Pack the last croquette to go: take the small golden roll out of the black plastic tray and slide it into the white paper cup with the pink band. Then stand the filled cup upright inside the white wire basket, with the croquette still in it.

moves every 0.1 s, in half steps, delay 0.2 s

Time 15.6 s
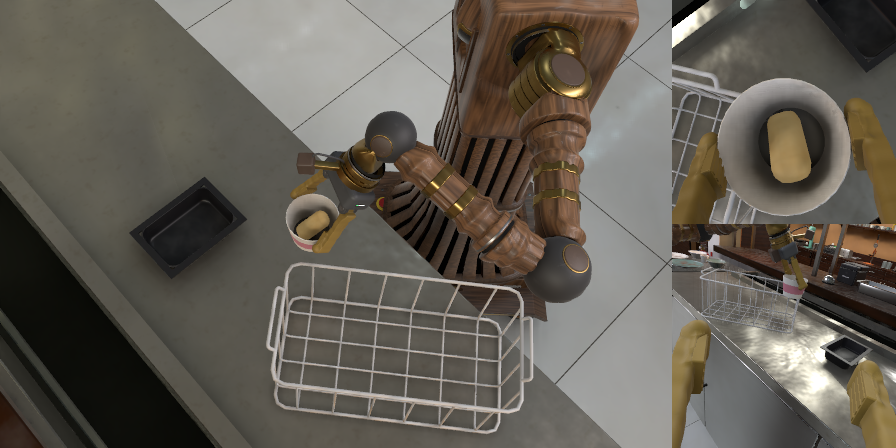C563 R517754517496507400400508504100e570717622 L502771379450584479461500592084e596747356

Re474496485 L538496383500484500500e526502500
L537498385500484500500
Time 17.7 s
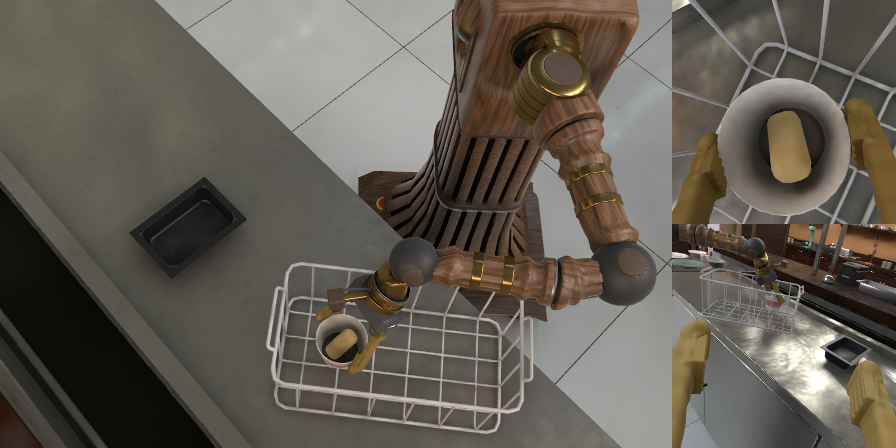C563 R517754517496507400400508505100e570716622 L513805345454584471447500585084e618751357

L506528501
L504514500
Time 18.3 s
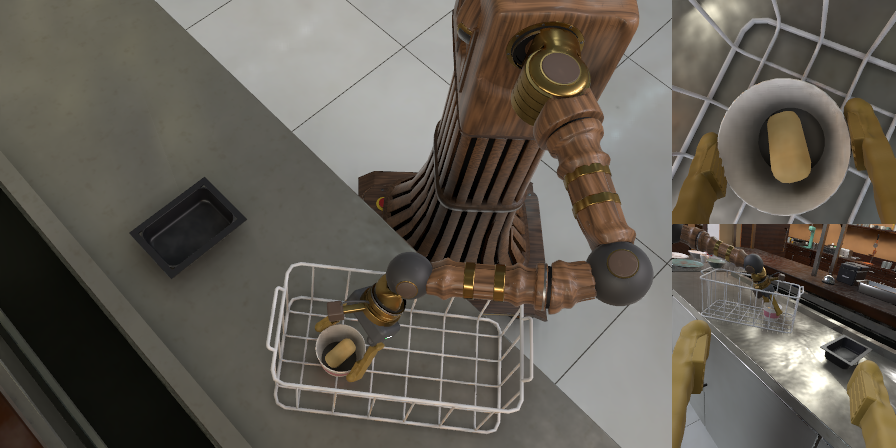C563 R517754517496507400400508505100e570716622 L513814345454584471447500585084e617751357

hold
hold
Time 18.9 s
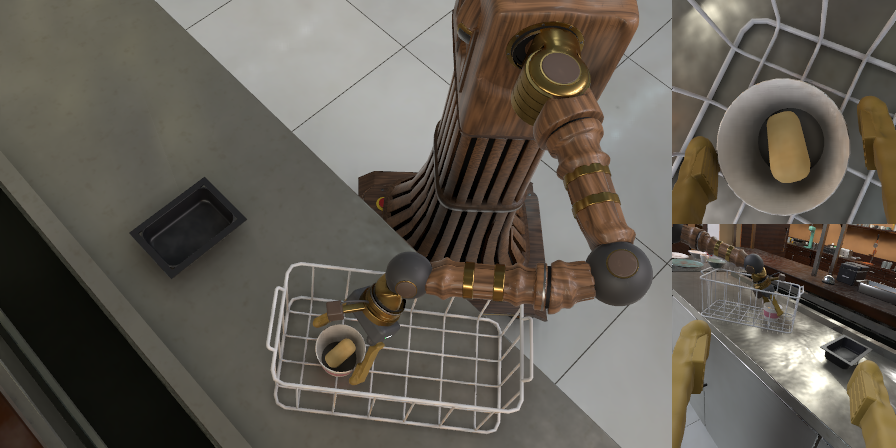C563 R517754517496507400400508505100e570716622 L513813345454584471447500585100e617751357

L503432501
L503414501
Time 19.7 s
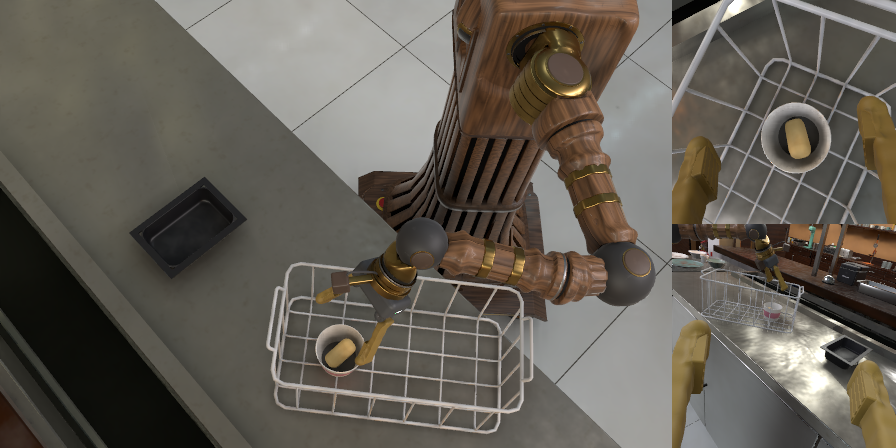C563 R518754517496507400400508505100e570716622 L514781346454584471447500585100e617753357

L513448506
L509470504
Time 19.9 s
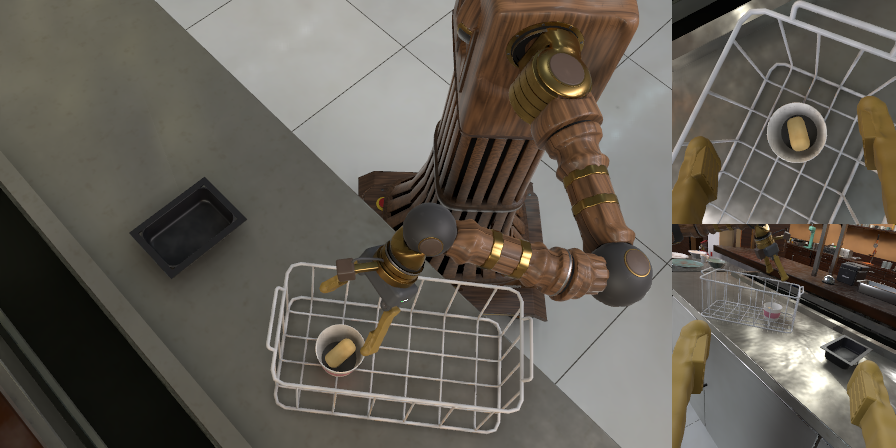C563 R517754517496507400400508505100e570716622 L516774347454584471447500585100e616753357

L506486501
hold
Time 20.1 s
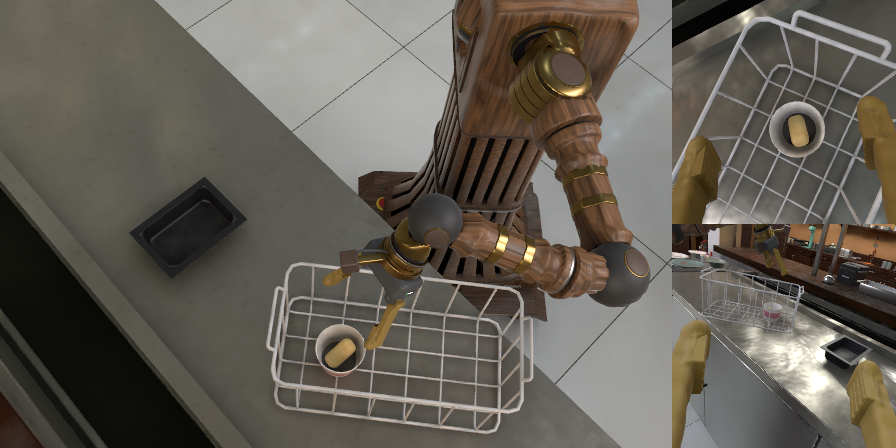C563 R517754517496507400400508505100e570716622 L516770347454584471447500585100e616753357

hold
hold
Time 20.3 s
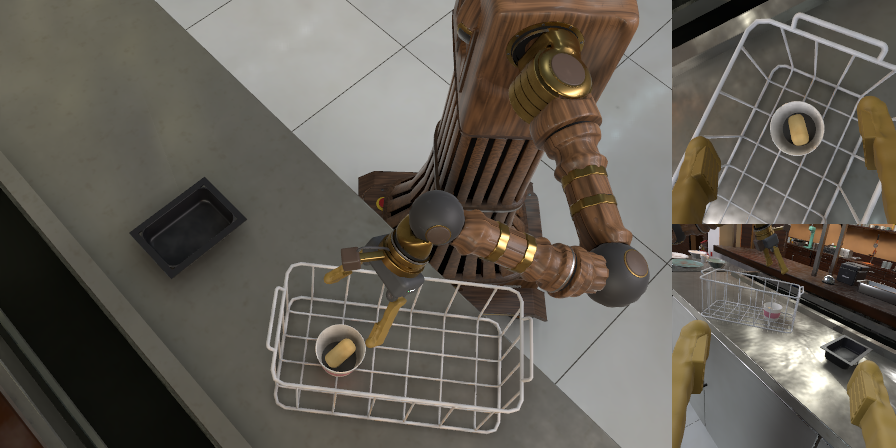C563 R517754517496507400400508505100e570716622 L516770347454584471447500585100e616752357

hold
hold
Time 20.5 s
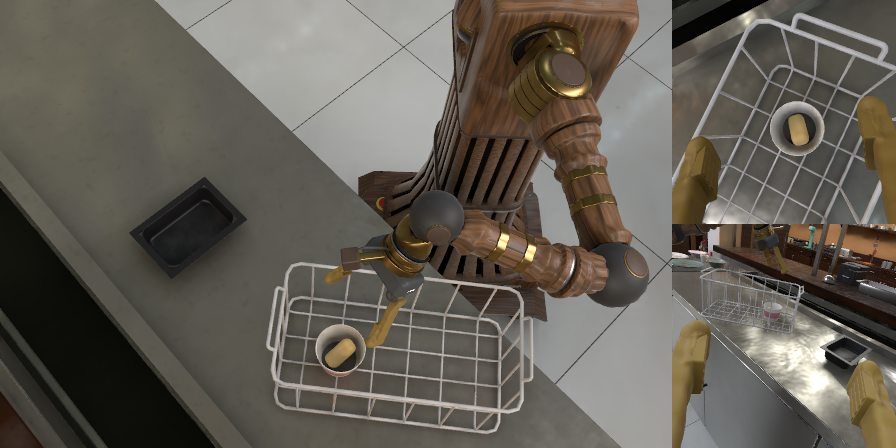C563 R517754517496507400400508505100e570716622 L516770347454584471447500585100e616752357

hold
hold
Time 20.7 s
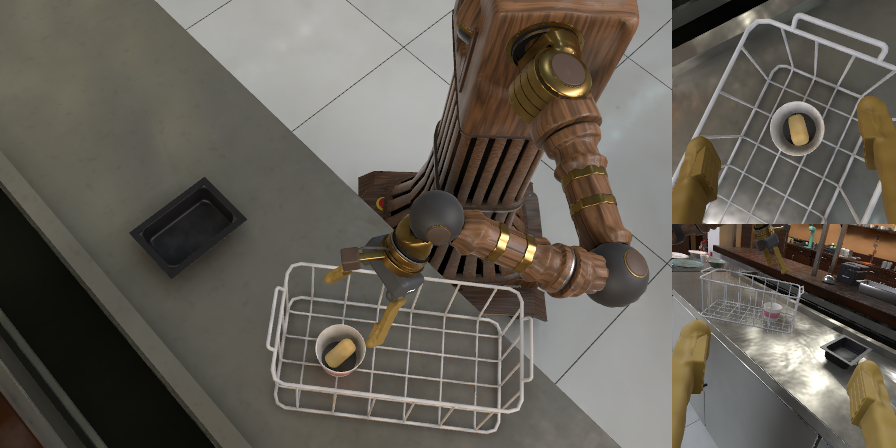C563 R517754517496507400400508505100e570716622 L516770347454584471447500585100e616752357

hold
hold
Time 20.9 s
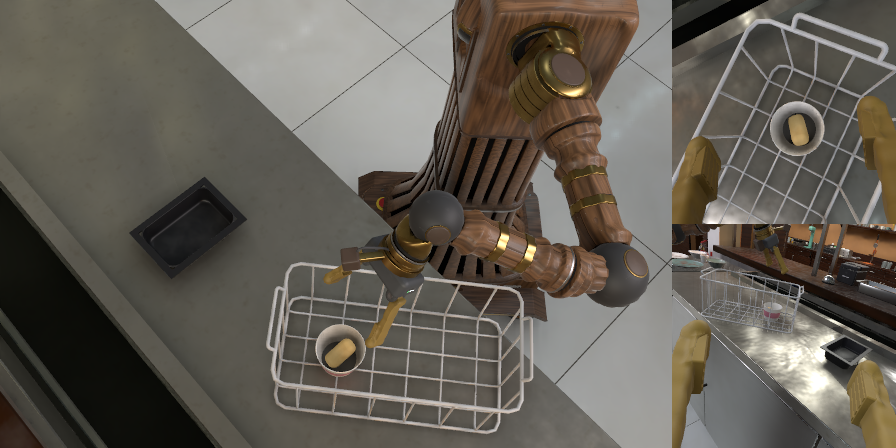C563 R517754517496507400400508505100e570716622 L516770347454584471447500585100e616752357

done
